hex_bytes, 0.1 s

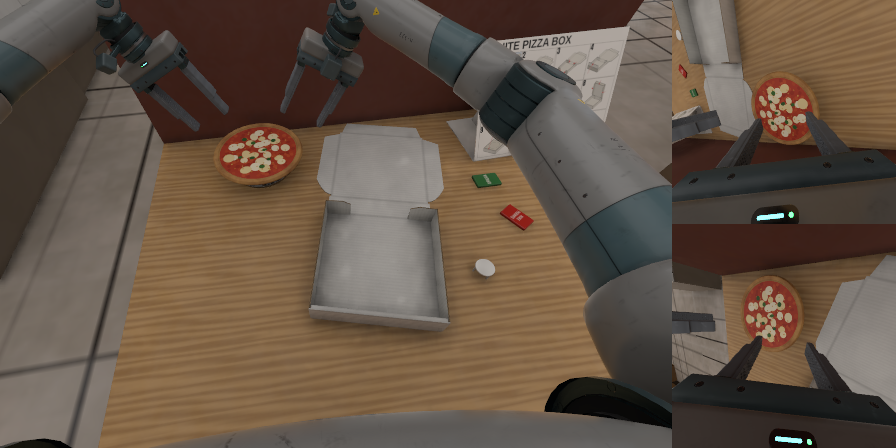R -77 439 625, -47 88 -3, 88 47 5, 80. L -295 437 613, 47 88 3, -88 47 -5, 80. Base. Head -6 54. Camera 629, 0 82 58, 100 0 0

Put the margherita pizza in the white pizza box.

8008008008008008006018008008008008008005FB8847CB829800800
